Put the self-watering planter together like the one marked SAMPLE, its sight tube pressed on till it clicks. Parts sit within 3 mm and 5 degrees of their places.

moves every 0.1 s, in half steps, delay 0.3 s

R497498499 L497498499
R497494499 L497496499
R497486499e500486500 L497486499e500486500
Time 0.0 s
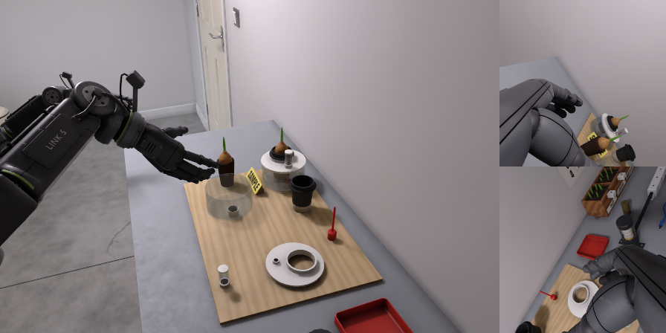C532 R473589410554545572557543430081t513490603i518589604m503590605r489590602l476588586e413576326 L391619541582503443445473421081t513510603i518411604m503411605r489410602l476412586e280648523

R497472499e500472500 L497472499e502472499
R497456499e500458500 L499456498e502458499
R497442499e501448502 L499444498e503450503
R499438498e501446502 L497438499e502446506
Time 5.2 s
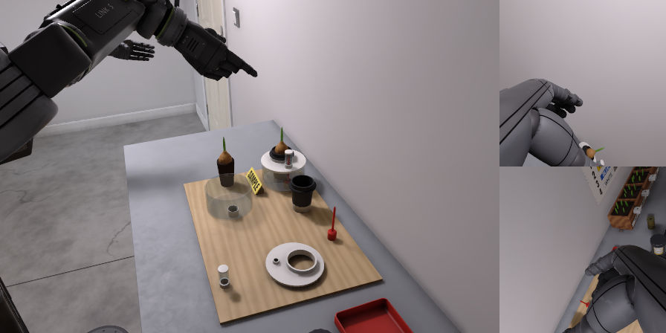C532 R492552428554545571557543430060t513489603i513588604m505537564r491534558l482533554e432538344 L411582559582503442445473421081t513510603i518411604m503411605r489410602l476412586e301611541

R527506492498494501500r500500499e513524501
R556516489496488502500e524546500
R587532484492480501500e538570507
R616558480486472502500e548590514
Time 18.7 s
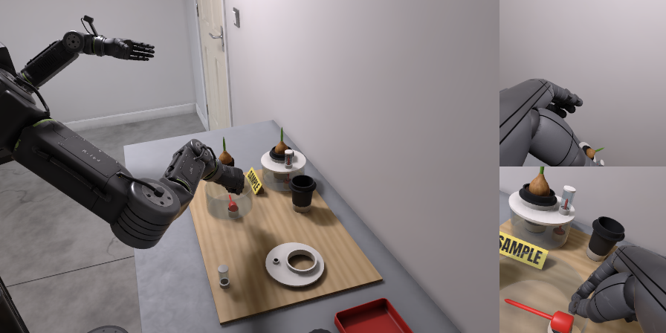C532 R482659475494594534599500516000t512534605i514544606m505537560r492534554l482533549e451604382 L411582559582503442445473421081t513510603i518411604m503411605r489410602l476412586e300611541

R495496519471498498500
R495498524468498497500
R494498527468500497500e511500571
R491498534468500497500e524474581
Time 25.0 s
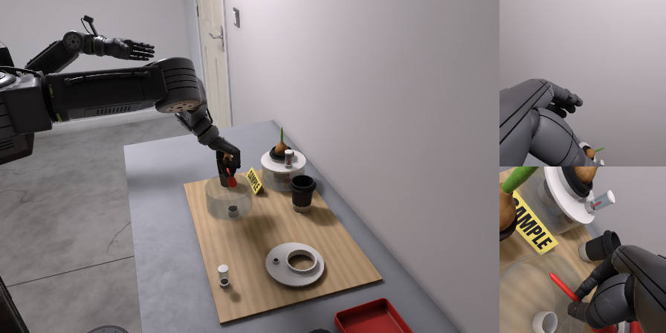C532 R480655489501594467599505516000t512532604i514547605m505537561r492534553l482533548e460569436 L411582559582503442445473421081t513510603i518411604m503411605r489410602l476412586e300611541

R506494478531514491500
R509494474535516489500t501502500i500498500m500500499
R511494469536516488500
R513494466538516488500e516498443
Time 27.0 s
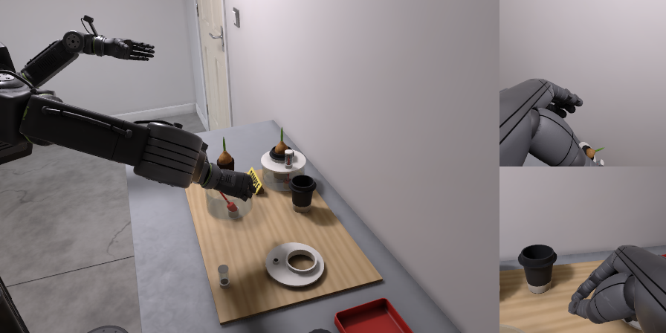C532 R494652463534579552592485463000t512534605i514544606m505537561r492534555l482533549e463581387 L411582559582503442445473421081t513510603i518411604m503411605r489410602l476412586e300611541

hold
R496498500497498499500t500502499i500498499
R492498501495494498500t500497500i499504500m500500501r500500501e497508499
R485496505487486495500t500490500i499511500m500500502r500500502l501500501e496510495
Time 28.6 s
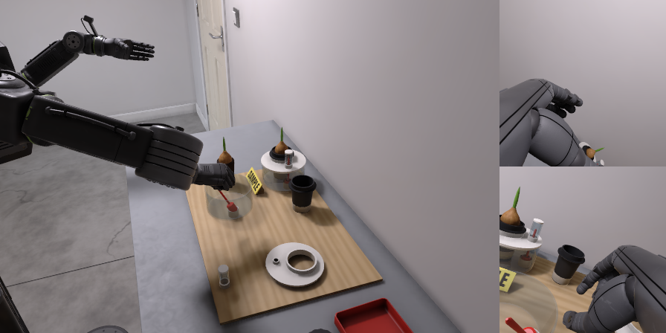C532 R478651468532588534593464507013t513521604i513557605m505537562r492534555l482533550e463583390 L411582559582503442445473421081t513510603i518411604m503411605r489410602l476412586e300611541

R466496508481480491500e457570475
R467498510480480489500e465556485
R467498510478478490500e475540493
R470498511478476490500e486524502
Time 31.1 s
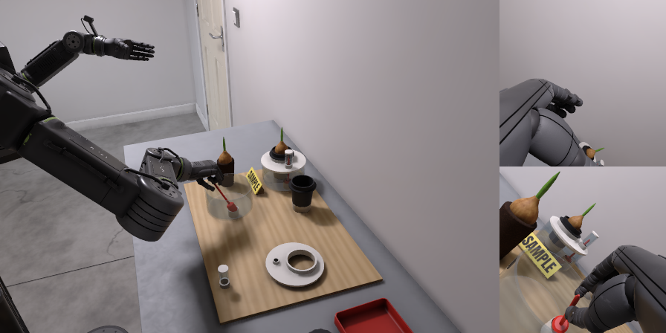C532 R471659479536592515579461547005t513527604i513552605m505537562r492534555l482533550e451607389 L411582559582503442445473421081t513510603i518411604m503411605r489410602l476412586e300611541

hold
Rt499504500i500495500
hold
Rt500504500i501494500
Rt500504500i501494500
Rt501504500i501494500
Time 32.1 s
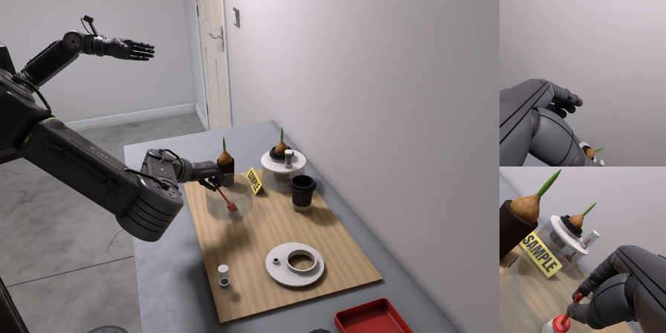C532 R471659479536592515579461547000t512531605i514547606m505537562r492534556l482533550e451608389 L411582559582503442445473421081t513510603i518411604m503411605r489410602l476412586e300611541

R499500498r500500498
hold
hold
R501498497499500503500
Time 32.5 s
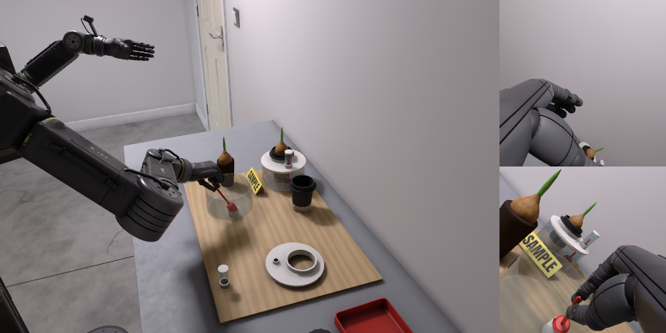C532 R471659479536592515579461547000t512528605i514543605m505537561r492534554l482533549e451608389 L411582559582503442445473421081t513510603i518411604m503411605r489410602l476412586e300611541

R505496496501500508500
R511492495505500515500
R518490492507500521500
R522488490509500526500
R526488489509500531500e516464478
R526488489511500535500
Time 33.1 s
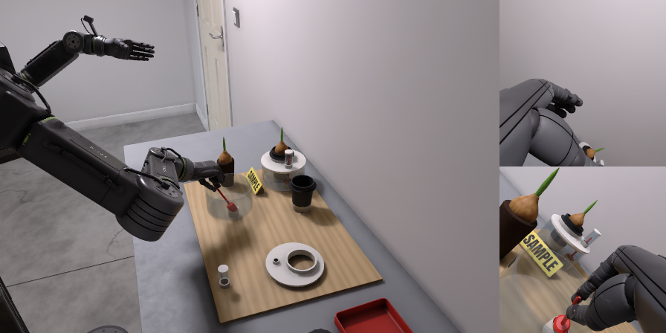C532 R472659479531594516581465547000t512528605i514543605m505537561r492534553l482533548e452606387 L411582559582503442445473421081t513510603i518411604m503411605r489410602l476412586e300611541

R528488490511500535500
R528492490513500534500
R526492491512500532500
R526496489511500530500
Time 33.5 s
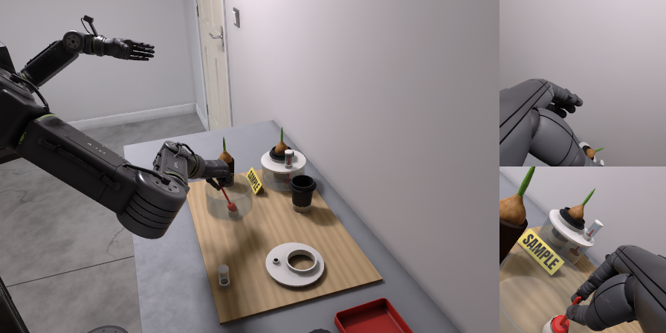C532 R476657478513597521587479545000t512528605i514543605m505537561r492534553l482533548e455600383 L411582559582503442445473421081t513510603i518411604m503411605r489410602l476412586e300611541

R522498490510500528500
R520504491508500523500
R513508494505500515500
R505512496
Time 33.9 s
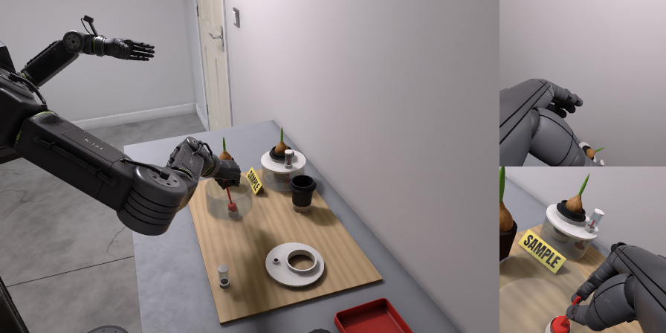C532 R480656476494596528589493544000t512528605i514543605m505537561r492534553l482533548e456595380 L411582559582503442445473421081t513510603i518411604m503411605r489410602l476412586e300611541

R501514497
R499512498
hold
R497504499
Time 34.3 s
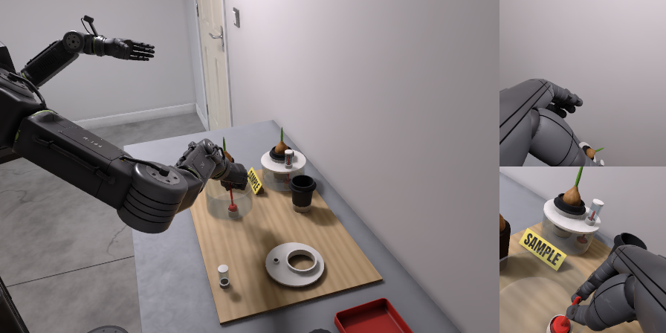C532 R482658476485594530590500544000t512528605i514543605m505537561r492534553l482533548e456595380 L411582559582503442445473421081t513510603i518411604m503411605r489410602l476412586e300611541

hold
hold
hold
R499498498t501502499
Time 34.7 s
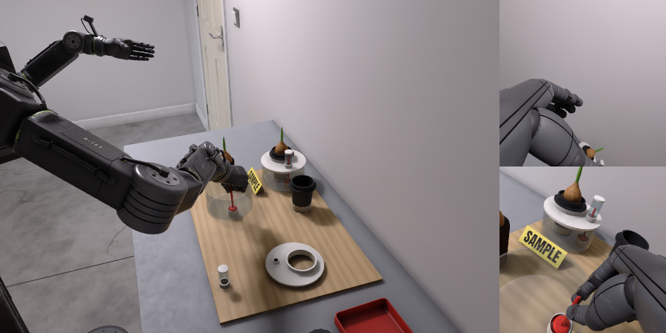C532 R482659476485594530590500544000t512529605i514543605m505537561r492534553l482533548e456595380 L411582559582503442445473421081t513510603i518411604m503411605r489410602l476412586e300611541

Rt500499500
R499496498i500501500
Rt500499500i500503501
R498494496t500499500i499504501
R500492496t500498500i499505501
R501480493t500493500i498512500m500500501r500500501l500500501
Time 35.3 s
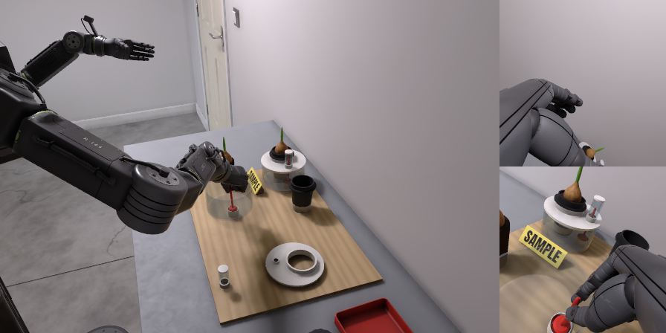C532 R482659476485594530590500544001t512526605i514542605m505537561r492534553l482533548e456595380 L411582559582503442445473421081t513510603i518411604m503411605r489410602l476412586e300611541

R503470488t501488500i499517500
R504456485t500484499i499520499r500500502
R506450484t501482499i500520499m500500501l500500501
R514458472500506500500t500482499i500519499
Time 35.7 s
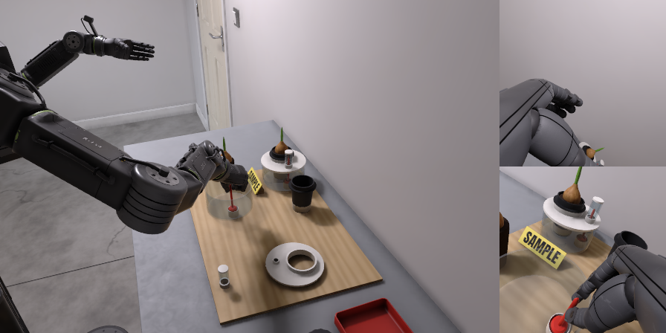C532 R482658475485594530590500544005t512524605i513547606m505537561r492534553l482533548e456595380 L411582559582503442445473421081t513510603i518411604m503411605r489410602l476412586e300611541

R522474460500514500500t500482500i500518500
R531492445498524501500t500484499i500517499e497478473
R538504438496532502500i500512498
R540512432496540502500
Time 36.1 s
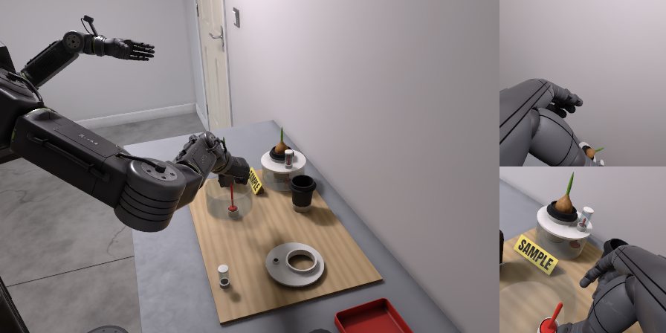C532 R484650472486594531590500543036t513505604i513571606m505537562r492534555l482533550e457590376 L411582559582503442445473421081t513510603i518411604m503411605r489410602l476412586e300611541

R542518431496544500500
R540520432496544500500
R540520432496544500500
R540520432496544500500
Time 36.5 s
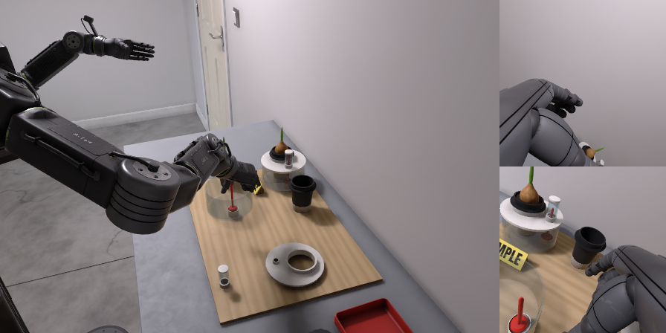C532 R492651461491595531597501523060t513490603i512588604m505537562r492534555l482533550e455587370 L411582559582503442445473421081t513510603i518411604m503411605r489410602l476412586e300611541

R540520432496546500500
R540520432496546500500
R539520435496546500500
R539522435494544501500
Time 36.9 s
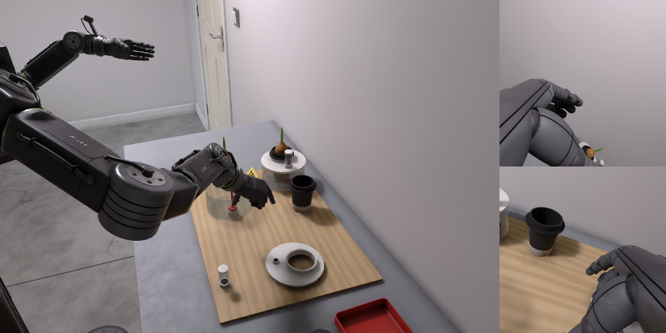C532 R498654450498595531600502500061t513489603i512589604m505537562r492534555l482533550e454588368 L411582559582503442445473421081t513510603i518411604m503411605r489410602l476412586e300611541

R539520435494544501500
R536520438494544501500e505504511
R534518442496544500500
R529514452496542500500
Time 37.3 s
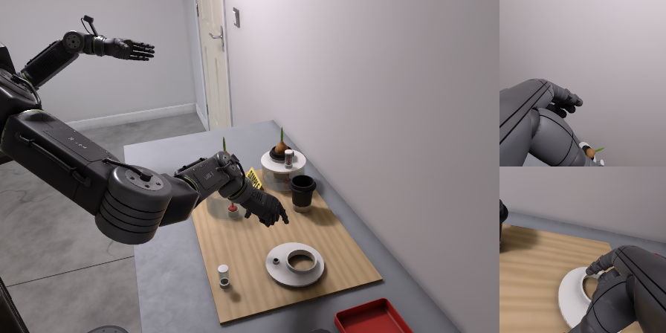C532 R507658437507596527595502469061t513489603i512589604m505537562r492534555l482533550e453589367 L411582559582503442445473421081t513510603i518411604m503411605r489410602l476412586e301611541

R523512462496540500500
R515508474496530500500
R508504483497520499500
R504500489497512499500
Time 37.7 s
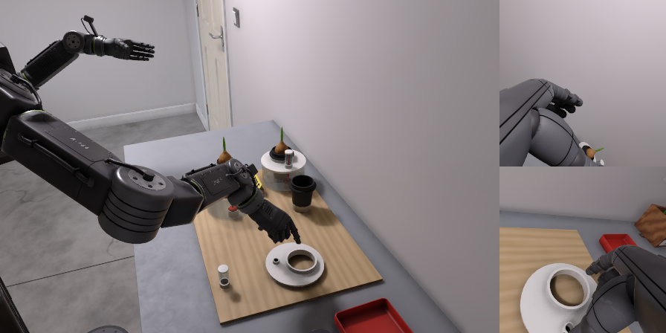C532 R514662427513597522584501445061t513489603i512589604m505537562r492534555l482533550e454590370 L411582559582503442445473421081t513510603i518411604m503411605r489410602l476412586e300611541

hold
hold
hold
hold
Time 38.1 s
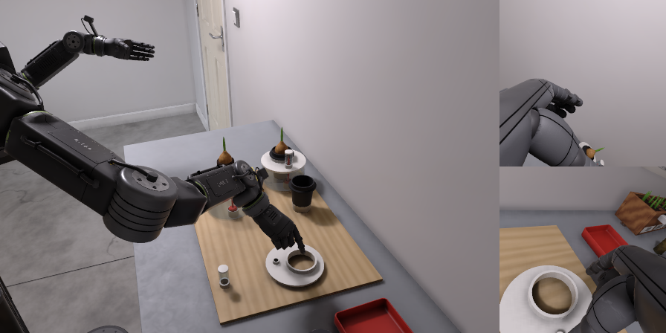C532 R516663424515597518576500435061t513489603i512589604m505537562r492534555l482533550e454591371 L411582559582503442445473421081t513510603i518411604m503411605r489410602l476412586e300611541

hold
R498500501
R496498502
hold
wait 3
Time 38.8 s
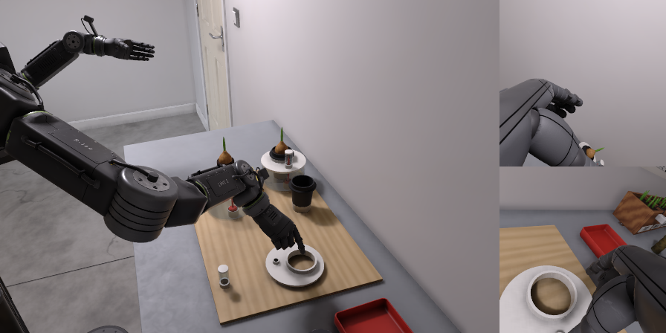C532 R516663424516597518576500435061t513489603i512589604m505537562r492534555l482533550e454592372 L411582559582503442445473421081t513510603i518411604m503411605r489410602l476412586e300611541

hold
Ri501500500m500500504
Ri504500500m499503518
Ri506500500m499521536
Ri506501500m500541537
Rm501549525
Rm501533508
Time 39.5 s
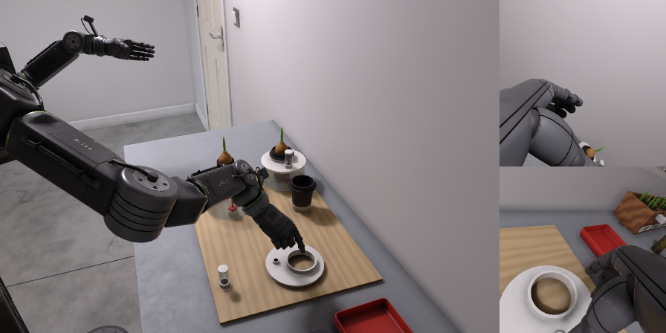C532 R516663424516597518576500435062t513489603i516589604m504539580r492534555l482533550e454592372 L411582559582503442445473421081t513510603i518411604m503411605r489410602l476412586e300611541

Rm501519501
Rm500507500
R500500500t500502500i500498501m500502500
R506508498
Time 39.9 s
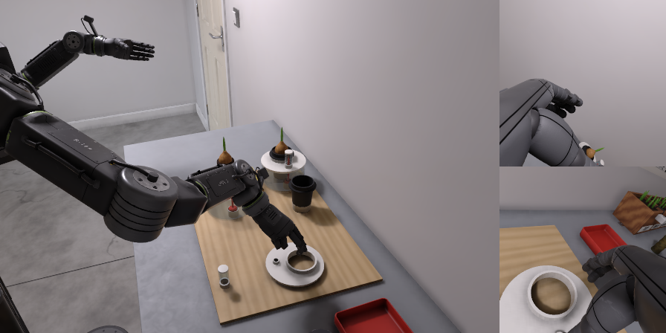C532 R516663424516597518576500435081t513489603i520590604m505586605r492534555l482533550e454592372 L411582559582503442445473421081t513510603i518411604m503411605r489410602l476412586e300611541

R516518497m500499500
R531534495
R543548494
R540554496
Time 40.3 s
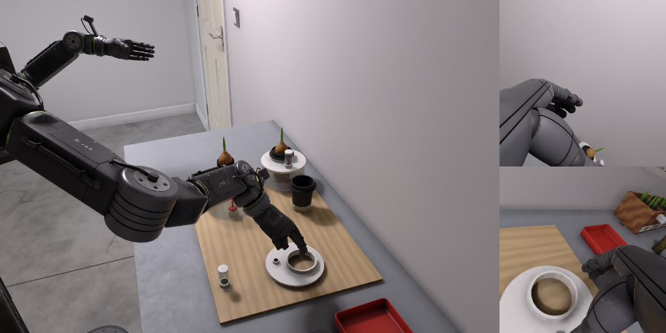C532 R517664424515597518576500435081t513491603i520588605m505588605r492534555l482533550e454592373 L411582559582503442445473421081t513510603i518411604m503411605r489410602l476412586e300611541

R532552499
R520544500
R510534502
R503520501
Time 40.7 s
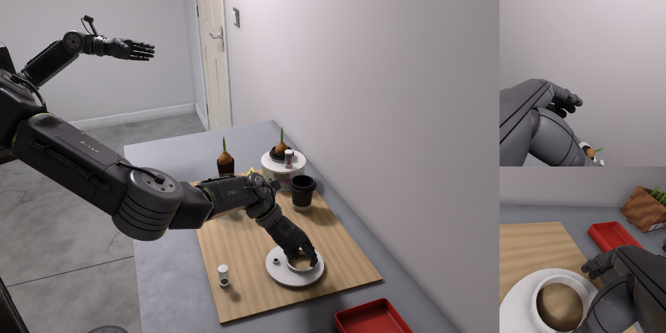C532 R524673424515597518576500435081t513491603i520588605m505588605r492534555l482533550e455597379 L412582559582503442445473421081t513510603i518411604m503411605r489410602l476412586e300611541

hold
hold
hold
hold
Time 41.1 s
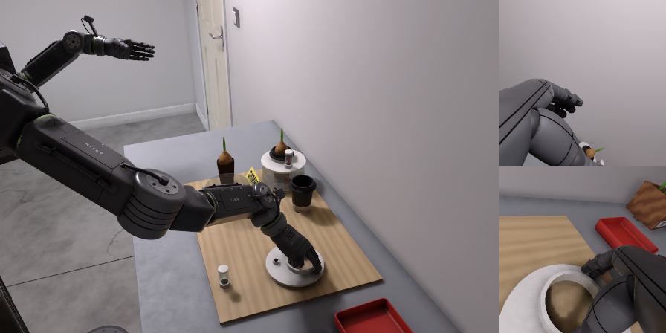C532 R525678424515597518576500435081t513491603i520588605m505588605r492534555l482533550e454600383 L411582559582503442445473421081t513510603i518411604m503411605r489410602l476412586e300611541

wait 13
Rt500509501i500494500m500495500
hold
Ri500494500m500495500
Rt500503500i500496500m500494500
Ri500498501m500494501
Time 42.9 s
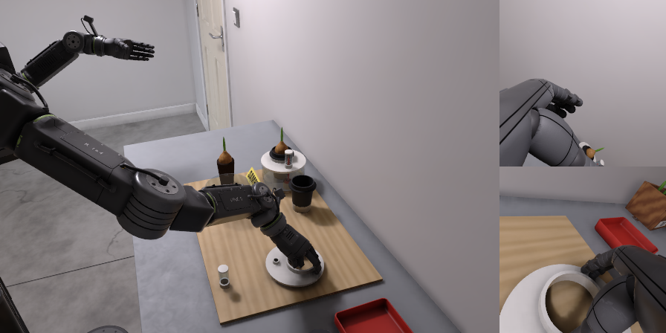C532 R525678424516597518576500435078t513495604i519584605m505587605r492534555l482533550e454600383 L411582559582503442445473421081t513510603i518411604m503411605r489410602l476412586e300611541

Rt500504501i500496501m500498501
Rt500513501i500492501m500496501r500500499l500500499
Rt500521500i500488501m499492500r500500497l500500498
Rt501527499i500486501m499489500l501500498
Ri499486501l501500498
Rt501523500i499487501m500491500r500500498l501501498
R499496498t501520500i499489501m500492500r500500498
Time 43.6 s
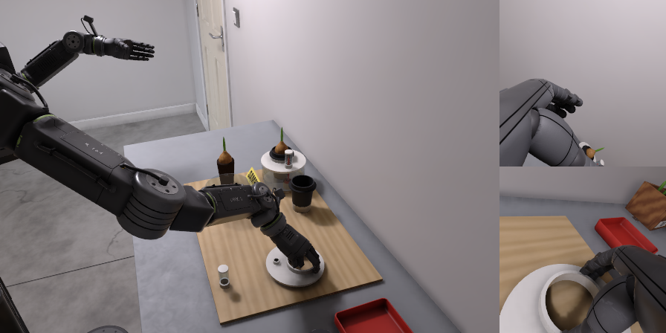C532 R525678424516597518576499435071t513499604i520582605m506583605r492534554l482533549e454600383 L411582559582503442445473421081t513510603i518411604m503411605r489410602l476412586e300611541

R500488500t501518500m500493500r500500498l500500498
R500476500502498499500r500500498l500500498
R495462504502494499500t501517500r500500498
R489452509500486500500m500494500r500500498l500500498
R481448521500476500500t501515500i499491501r500501498
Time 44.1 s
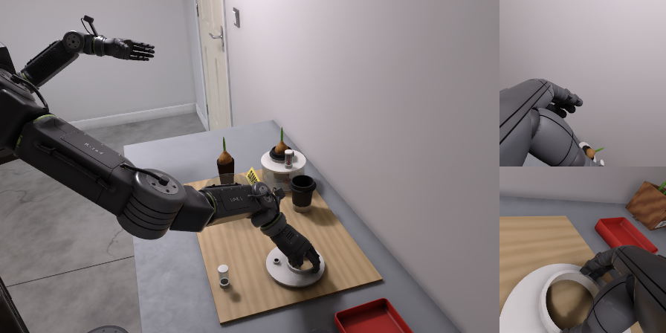C532 R526677424516597518576500435070t513500604i520582605m505583605r492534551l482534546e454600382 L412582559582503442445473421081t513510603i518411604m503411605r489410602l476412586e300611541

R475446533500466500500t501513501m500495501l500501499
R468448542500460500500t501512501i500492501m500496501l500501499e506464473
R464450548501456502500t501511501i500493501r499501499e505468476
R460454553501456502500t501513501i500492501m500496500e503474481
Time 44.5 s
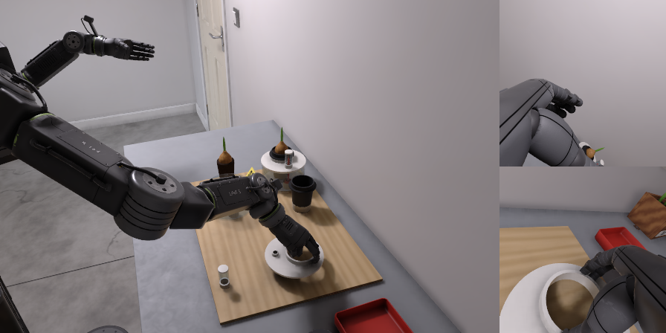C532 R524670426515597519580500441070t513499604i520582605m505583605r492534549l482534544e455596378 L411582559582503442445473421081t513510603i518411604m503411605r489410602l476412586e300611541

R459460555501454502500t501519500i499489501m500493500r500501500e503478486
R459462555500454500500t502525499i499486501m500490499r500501500e502482490
R458464558500454500500t502525499i499485501
R458466558500454500500t502524499i499486501r500501499l500501500
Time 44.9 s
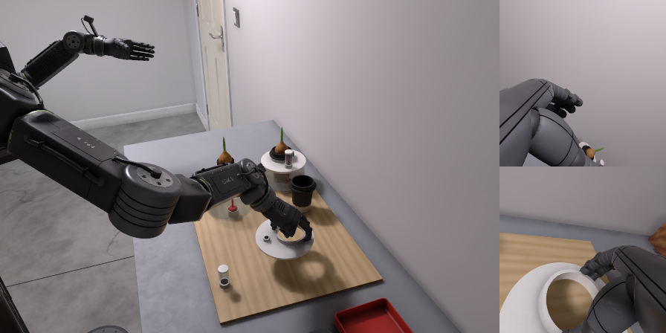C532 R517661436508597522594500466071t513499604i520582605m506583606r491535547l482535543e455590372 L411582559582503442445473421081t513510603i518411604m503411605r489410602l476412586e300611541

R457468560503454501500t501521500i499487501m500492500
R457470560503454501500t501519500i499488501
R457472560501454502500t501517500i499489501m500494500
R454474559500454500500
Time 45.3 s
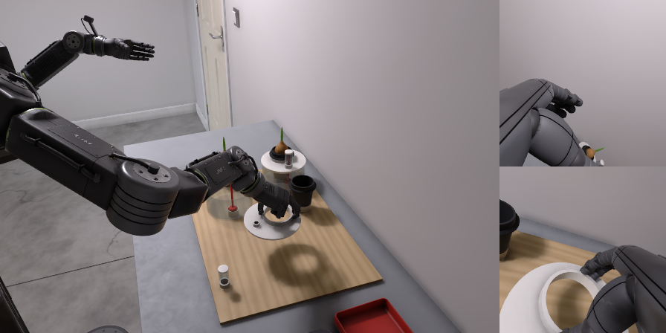C532 R511655445503597523599500490070t513500604i520582605m505582605r492536547l482535543e456588372 L411582559582503442445473421081t513510603i518411604m503411605r489410602l476412586e300611541

R455474561500454500500t501516500
R455474561500454500500i499490501
R457474560501456502500t501513500i499492501m500496500
R457474560503456501500t501511501
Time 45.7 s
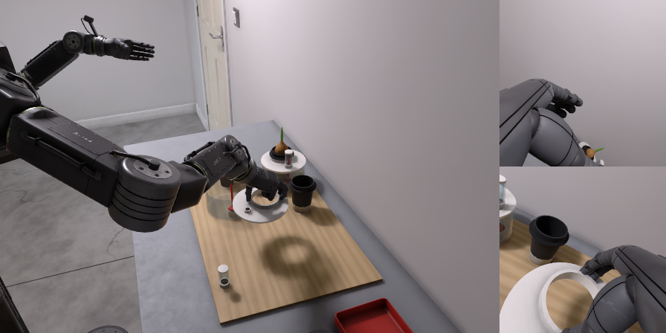C532 R502650457495597523598500522070t513499604i520582605m505583605r492536547l482535543e457587373 L411582559582503442445473421081t513510603i518411604m503411605r489410602l476412586e300611541

R455476561503454501500t501510501i499493501m500497500e515492529
R455478561502454499500t500509501r500500501l500499500
R454480564500454500500t500510501l500499501
R454484564500456500500t501516500i499490501m500495500
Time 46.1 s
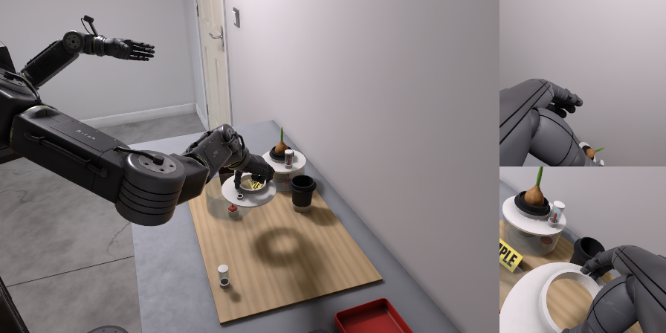C532 R495646467489597521590500544071t513499604i520582605m505583605r492536547l482535543e458587376 L411582559582503442445473421081t513510603i518411604m503411605r489410602l476412586e300611541

R454486564500454500500t501520500i499488501m500492500l501500500
R455494561500454500500t501521500i499487501r500500499
R459500557501454502500t501519500i499488501
R464510548501456502500t501517500i499489501m501494500
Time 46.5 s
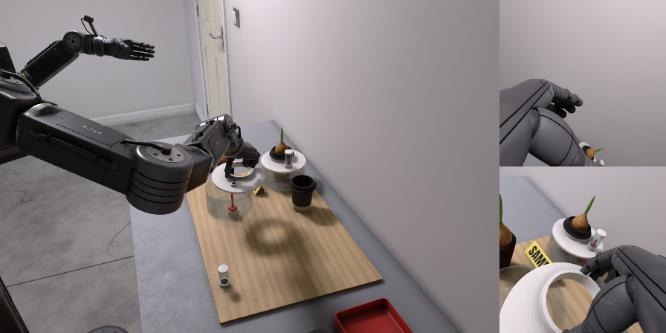C532 R486643479483597517571500570071t513499604i519582605m505583605r492536548l481535544e461586384 L411582559582503442445473421081t513510603i518411604m503411605r489410602l476412586e300611541

R474518535502458499500t501516500i499490501
R482522523502464499500t501515500
R490518511502474499500t501513500i499491501m500495500
R494512502500484500500t501511501i500492501m500496500
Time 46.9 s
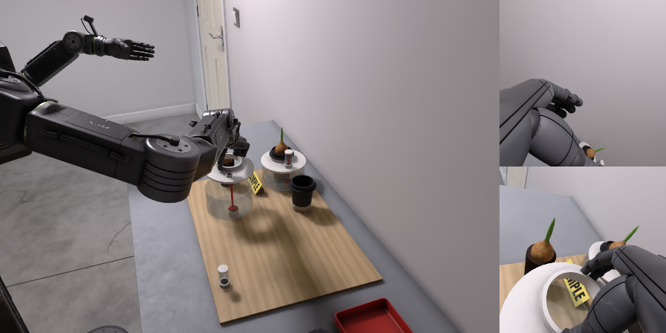C532 R479644489479597511549501587070t513499604i519582605m505583605r492536547l482535543e462587392 L411582559582503442445473421081t513510603i518411604m503411605r489410602l476412586e300611541

R497506499500492500500t500510501i500493501m500497500
Rt500508501m500498501
Rt500510501i499493501r500500501l500500501
Rt501515500i499491501m500495500
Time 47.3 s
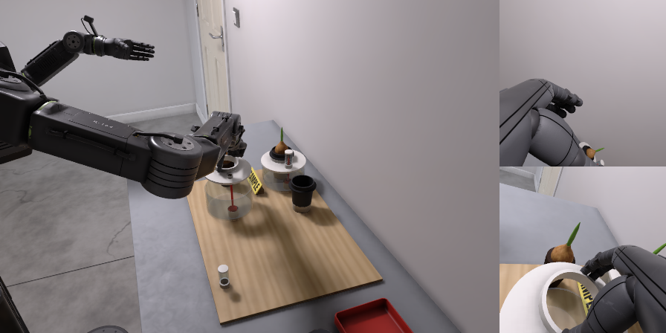C532 R478647491477597508535500594071t513499604i520582605m505583605r492536547l482535543e462589395 L411582559582503442445473421081t513510603i518411604m503411605r489410602l476412586e300611541

Rt501521500i499487501m500492500
R497500499498500496500t502526499i499485501m500489499r500500499l500500499
R497502497496500491500t501523500m500491500
R496508495494500487500t501521500i499488501m500492500
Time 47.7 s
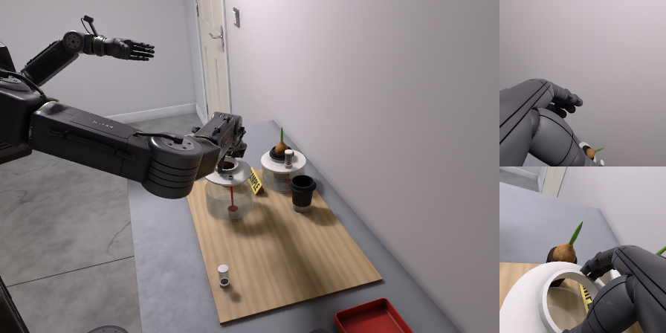C532 R478647491477597508535500594071t513499604i520582605m505583606r492536548l482535544e462589395 L411582559582503442445473421081t513510603i518411604m503411605r489410602l476412586e300611541

R498518494495500489500t501518500i499489501m501493500e501500508
R498530494497500493500m501494500e500504509
R498538496t501517500
R498542496
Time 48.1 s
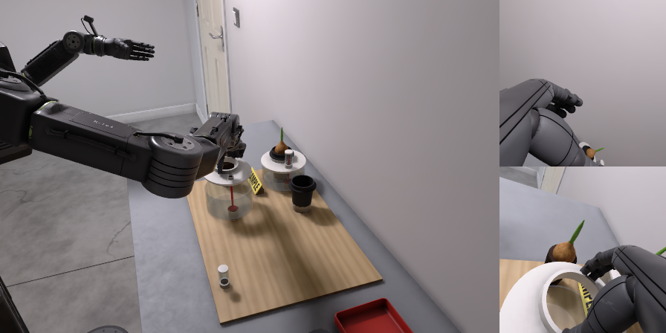C532 R478648491482598506535500594070t512499604i520582605m505582605r492536547l482535543e462589395 L411582559582503442445473421081t513510603i518411604m503411605r489410602l476412586e300611541

R499538498m500494500
R497530499t502516500i499490501m500495500
R497522499t502515500i499491501
R498516496t502514501m500496500
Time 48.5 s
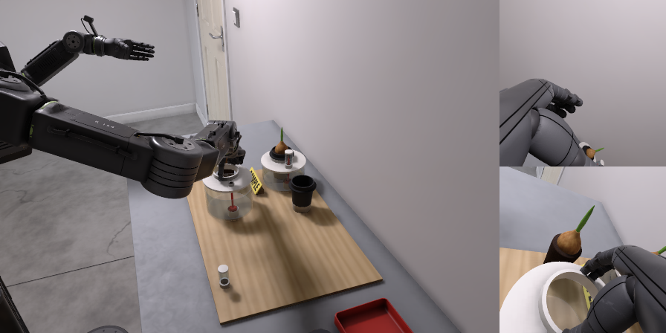C532 R478655491484599505535501594070t512499604i520582605m506582605r492536547l482535543e462590396 L411582559582503442445473421081t513510603i518411604m503411605r489410602l476412586e300611541

R498512496t501512501i499492501m500497500
R499510498t500510501i499493501
Ri499492501
Rt500515500i499490501m501495500
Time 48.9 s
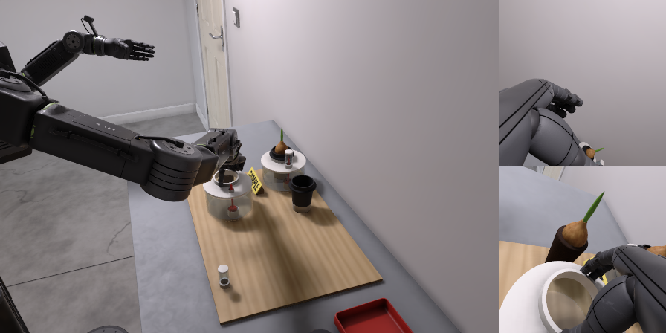C532 R478659491484599505534501594071t513499604i520582605m506583605r492536547l482535543e461592397 L411582559582503442445473421081t513510603i518411604m503411605r489410602l476412586e300611541

Rt501519500i499488501m500494500
hold
Rt501517500i499490501
Rt500510501i499494501m500497500
Rt500501500i500499500m500499500
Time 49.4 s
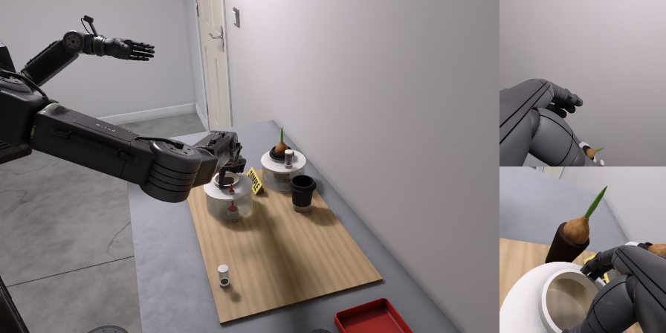C532 R478661491485599505535500594072t513498604i520583604m505583605r492536547l482535543e461593397 L411582559582503442445473421081t513510603i518411604m503411605r489410602l476412586e300611541

Rt500499500i500501500m500501500
Rt500499500i500501500m500502500
Rt500498500i500502500m500502500
Rt500498500i500503500m500503500
Rt500494499i500505500m500506500r500500501l500500501
Ri500503500r500499503l500499503
Rt500497500m500503500r500497504l501498504
Ri500498500r500498505l501499505
Rm500498500r500500503l500500503
Ri500499500r500500503l500500503
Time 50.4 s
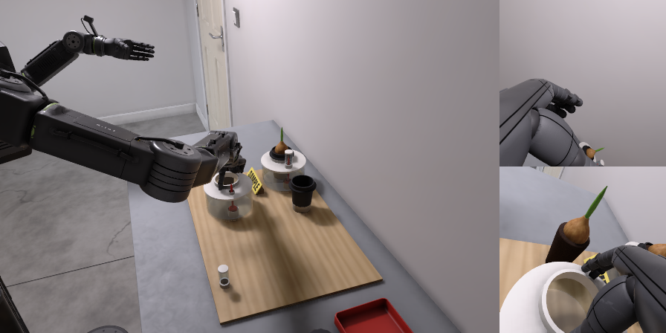C532 R478661491485599505535501594081t513492603i520589604m505589605r492536548l482534544e461593398 L411582559582503442445473421081t513510603i518411604m503411605r489410602l476412586e300611541

Rm500498500r500500503
R498494496r500500502
R501488497r500500502l500500501
R501480497
R503472497
